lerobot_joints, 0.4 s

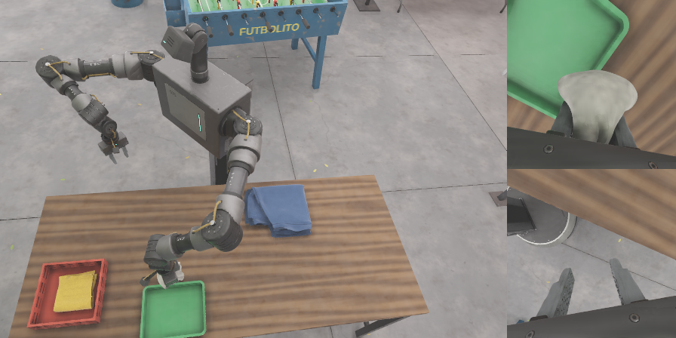R joints 92 42 -110 138 -71 -14 99, 354 -240 1009, 1 9 -100, 100 -10 0, 48. L joints 89 34 -119 86 -61 2 -59, 548 316 935, 0 0 -100, -36 -93 0, 32. Torso joints 869. Base. Camera 681 734 2239, -47 -33 -82, -66 75 8
{"right_j1.pos": 92.0, "right_j2.pos": 41.6, "right_j3.pos": -110.4, "right_j4.pos": 138.4, "right_j5.pos": -70.8, "right_j6.pos": -13.8, "right_j7.pos": 99.2, "right_grip.pos": 44, "left_j1.pos": 89.4, "left_j2.pos": 34.4, "left_j3.pos": -119.4, "left_j4.pos": 86.0, "left_j5.pos": -60.5, "left_j6.pos": 1.7, "left_j7.pos": -59.0, "left_grip.pos": 29, "t1.pos": 868.6, "forward.pos": 0.0, "left.pos": 0.0, "turn_left.pos": 0.0}

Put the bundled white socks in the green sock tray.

{"right_j1.pos": 92.0, "right_j2.pos": 41.7, "right_j3.pos": -110.4, "right_j4.pos": 138.3, "right_j5.pos": -70.7, "right_j6.pos": -13.8, "right_j7.pos": 99.0, "right_grip.pos": 44, "left_j1.pos": 87.4, "left_j2.pos": 31.9, "left_j3.pos": -123.8, "left_j4.pos": 70.2, "left_j5.pos": -56.0, "left_j6.pos": 8.9, "left_j7.pos": -79.9, "left_grip.pos": 29, "t1.pos": 868.5, "forward.pos": 0.0, "left.pos": 0.0, "turn_left.pos": 0.0}
